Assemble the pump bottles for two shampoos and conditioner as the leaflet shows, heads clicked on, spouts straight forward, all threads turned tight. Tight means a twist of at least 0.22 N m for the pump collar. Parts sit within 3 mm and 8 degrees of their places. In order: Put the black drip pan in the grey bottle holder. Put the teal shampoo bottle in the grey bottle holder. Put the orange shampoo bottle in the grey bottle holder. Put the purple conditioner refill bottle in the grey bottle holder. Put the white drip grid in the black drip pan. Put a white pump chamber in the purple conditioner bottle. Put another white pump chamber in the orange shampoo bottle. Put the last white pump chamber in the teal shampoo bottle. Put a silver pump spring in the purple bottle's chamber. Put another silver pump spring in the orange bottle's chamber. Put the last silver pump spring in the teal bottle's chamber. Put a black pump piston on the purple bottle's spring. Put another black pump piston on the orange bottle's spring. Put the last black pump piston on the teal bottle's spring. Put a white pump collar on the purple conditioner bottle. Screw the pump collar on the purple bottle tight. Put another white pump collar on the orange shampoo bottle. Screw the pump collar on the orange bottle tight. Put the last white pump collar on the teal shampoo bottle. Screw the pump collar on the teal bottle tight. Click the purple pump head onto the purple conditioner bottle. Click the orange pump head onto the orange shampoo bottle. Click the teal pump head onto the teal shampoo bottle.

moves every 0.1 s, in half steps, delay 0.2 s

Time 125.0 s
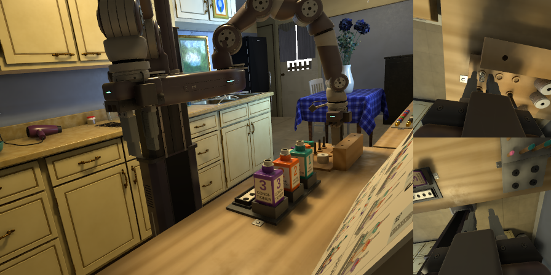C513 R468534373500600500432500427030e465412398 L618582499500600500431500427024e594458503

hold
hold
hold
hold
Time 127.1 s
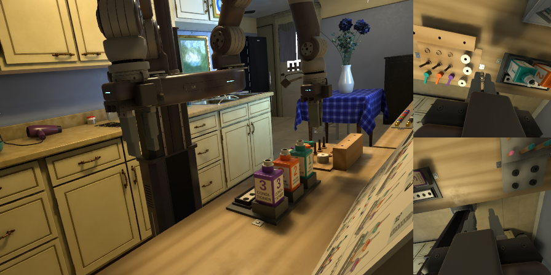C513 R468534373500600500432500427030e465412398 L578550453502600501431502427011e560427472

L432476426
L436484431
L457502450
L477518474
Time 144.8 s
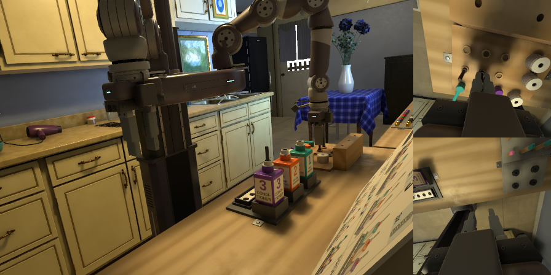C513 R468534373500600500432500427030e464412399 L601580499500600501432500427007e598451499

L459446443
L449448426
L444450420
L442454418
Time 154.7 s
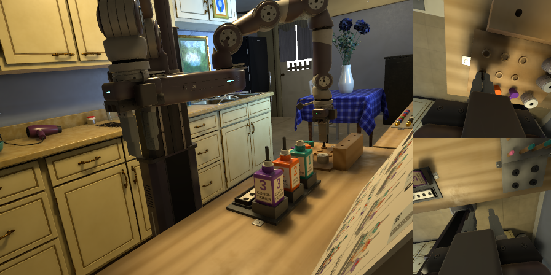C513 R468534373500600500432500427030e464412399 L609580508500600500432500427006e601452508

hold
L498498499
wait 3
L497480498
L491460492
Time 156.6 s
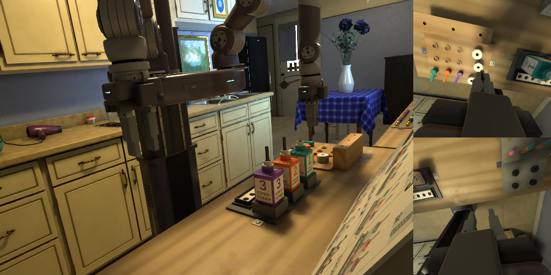C513 R468534373500600500432500427030e464412399 L581552465500600500432500427006e573425472

L441464413
L440470415
L442476416
L448484420
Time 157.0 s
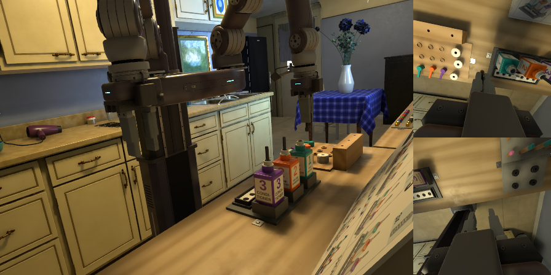C513 R468534373500600500432500427030e464412399 L569545446501600501432501427006e557420463

L463502445
L479518471
L492516490
hold
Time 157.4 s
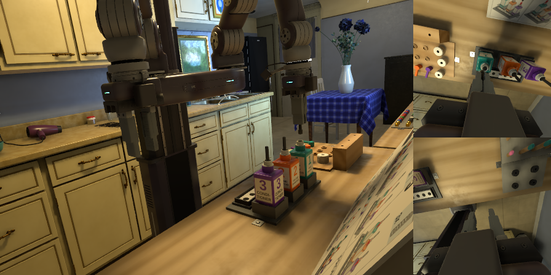C513 R468534372500600500432500427030e465412399 L561545434501600501432501427006e550422457

hold
hold
hold
hold
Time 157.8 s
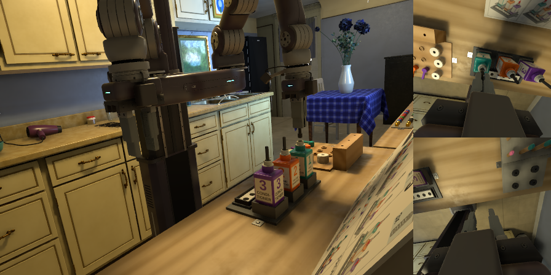C513 R468534373500600500432500427030e464412399 L561545433501600500432500427006e550423457

L501500503
hold
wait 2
L501500503
L501506503499500502500
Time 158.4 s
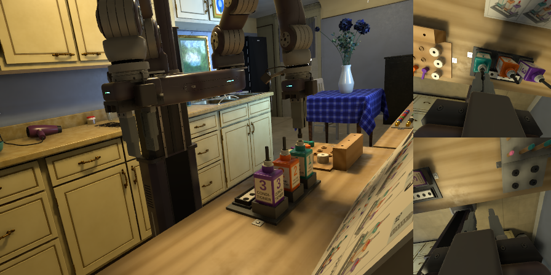C513 R468534373500600500432500427030e464412399 L561546433500600500432500427006e550423457

L502510501
L502510501
L501510503
L501510503
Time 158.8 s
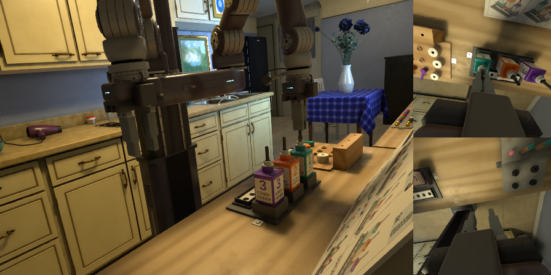C513 R468534372500600500432500427030e464412399 L561548433500600500432500427006e551424456

L501510503
L499510502
L499510502
L501510503
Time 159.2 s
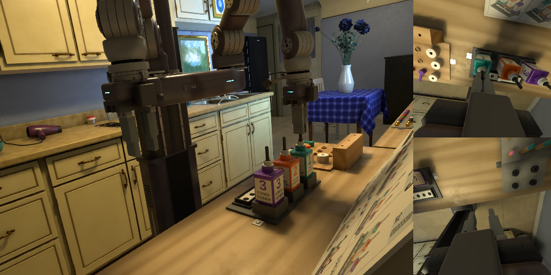C513 R468534373500600500432500427030e464412399 L561550433500600500432500427006e552426454

L501506503
L501502503
L501498503
hold
hold
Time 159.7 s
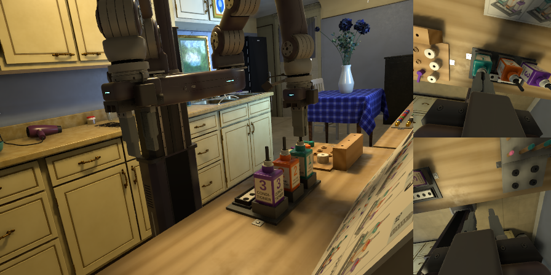C513 R468534373500600500432500427030e464412399 L561551433500600500432500427006e552427454

hold
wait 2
L499500504500500500514
hold
hold
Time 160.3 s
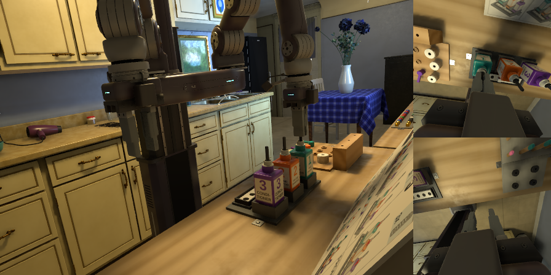C513 R468534373500600500432500427030e464412399 L561551433500600500432500427008e552427454

hold
L499488502
L499468502
L503452517
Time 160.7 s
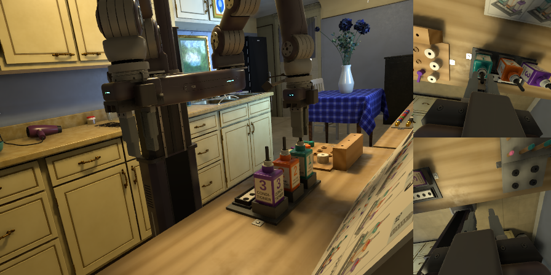C513 R468534372500600500432500427030e464412399 L561550433500600500432500427020e552427454

L508448545
L514466571
L518502590
L521534600500500500527
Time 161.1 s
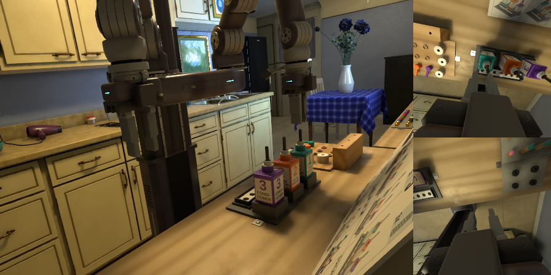C513 R468534373500600500432500427030e464412399 L563542441500600499432499427020e552418463

L521550600501500498500
L521558600
L516562599
L514564595
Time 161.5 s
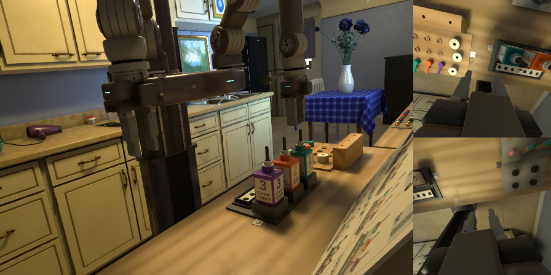C513 R468534372500600500432500427030e464412399 L567551462500600500432500427047e564423466

L517566595
L518568590
L517570585
L512566567
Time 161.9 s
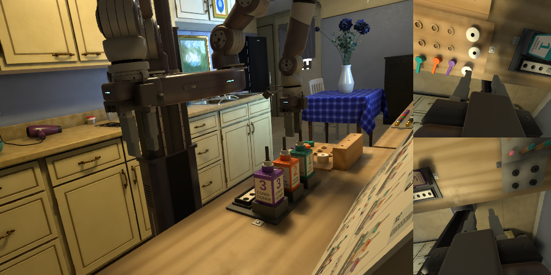C513 R468534373500600500432500427030e464412399 L571567483499600499432499427047e582439474

L506556541
L502538518
L500518507
L498502503501500498500
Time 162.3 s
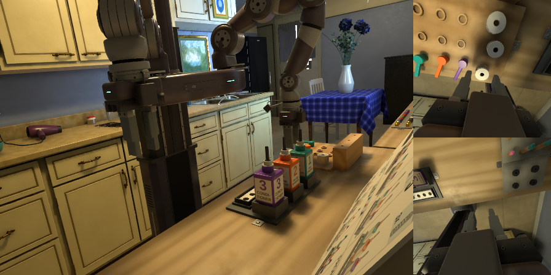C513 R468534373500600500432500427030e464412399 L573577490500600499432499427047e592452482

L499498502
hold
L499506502
L496520499
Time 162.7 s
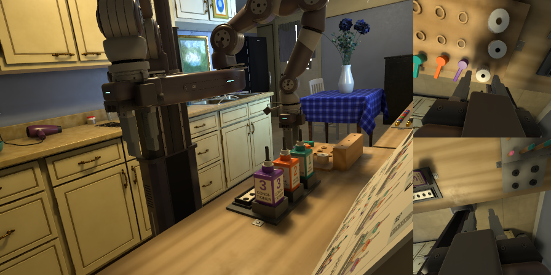C513 R468534373500600500432500427030e464412399 L572577490500600500432500427047e592453482

L494532498
L497534498
L499526502
L498512503
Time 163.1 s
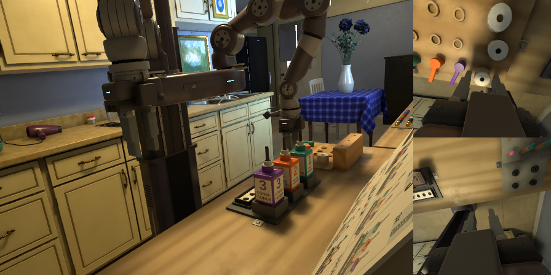C513 R468534373500600500432500427030e465412399 L572583490500600500432500427047e592460480

L499502502
hold
L499498502500500500485
hold
hold
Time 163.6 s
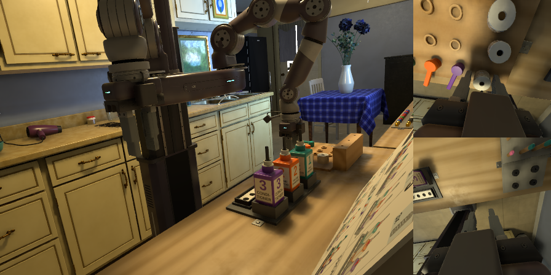C513 R468534373500600500432500427030e464412399 L572585490500600500432500427039e593462480

hold
hold
L499500502500500500496
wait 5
L498500499
hold
hold
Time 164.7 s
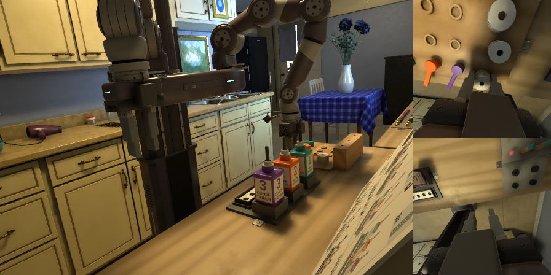C513 R468534373500600500432500427030e464412399 L572585490500600500432500427035e592462480

hold
L497482498
L492462487
L481446465
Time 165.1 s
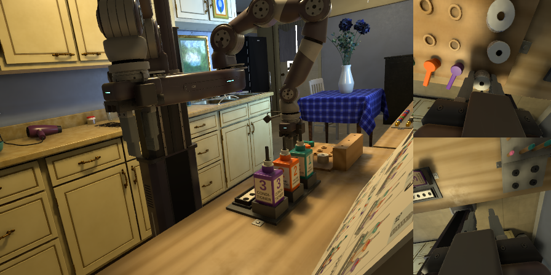C513 R468534373500600500432500427030e465412399 L572585490500600500432500427035e592460479

L469440439
L460440424
L458444417
L459444415
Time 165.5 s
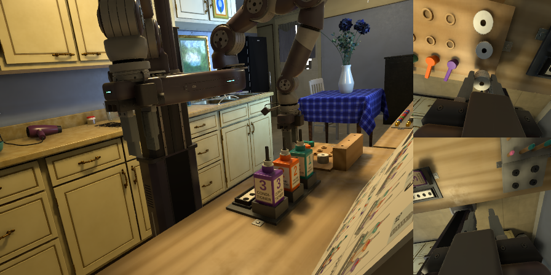C513 R468534373500600500432500427030e465412399 L567573480501600501432501427035e579447466

L459446415
L458448417
L461450419
L467458428
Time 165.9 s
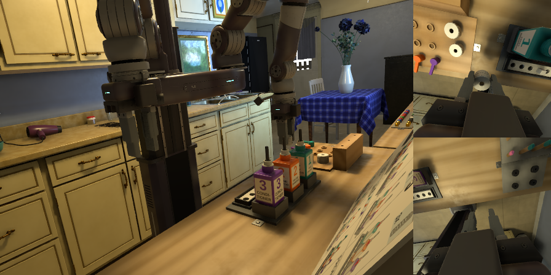C513 R468534373500600500432500427030e465412399 L558561460501600501432501427035e559433456

L472466442
L478470448
L477466442
L468458427
